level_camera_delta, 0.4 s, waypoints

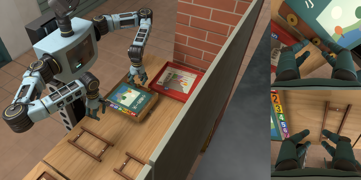R -228 898 723, 0 100 0, -44 0 -90, 31, tips 19 -24 131, 19 23 131, -19 24 131, -19 -23 131. L -28 954 1001, 0 100 -1, -98 0 -19, 35, tips 19 25 131, 19 -26 131, -19 -24 131, -19 24 131. Base. Camera 1048, -3 71 70, 100 5 0

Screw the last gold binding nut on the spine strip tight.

R500500500500500500501t500500500i500499500m500500499r500500500 L486499488500380500500i500500500m500500500r500500500 B500500500
